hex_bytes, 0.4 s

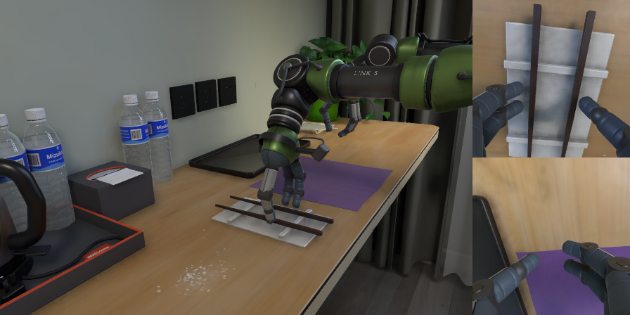R 274 239 1001, -14 98 10, 75 18 -64, 25, tips 0 -22 145, 12 21 147, -12 21 147. L 72 293 620, 0 100 0, -57 0 -82, 61, tips 0 40 146, 12 -39 147, -12 -39 147. Base. Camera 1077, -1 30 95, 100 4 0

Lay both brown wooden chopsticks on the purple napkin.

800800800800800800CB5800800800800800800800800800800802883800800800810800800800800800800800800800800800800
